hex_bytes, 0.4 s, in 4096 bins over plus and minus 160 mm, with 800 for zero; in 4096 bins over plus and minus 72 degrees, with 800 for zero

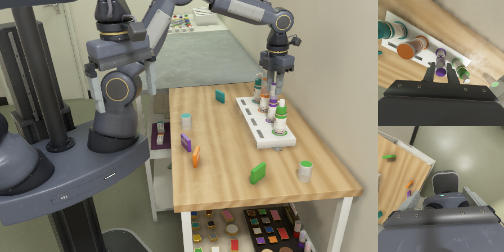R -140 254 603, 0 100 0, -77 0 -64, 110. L 263 420 998, 0 100 0, 48 0 -88, 28. Base. Camera 564, -3 48 88, 100 5 0

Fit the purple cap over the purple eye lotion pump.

8008008008008008000008067FE82F8027FC7F1CC6800800800
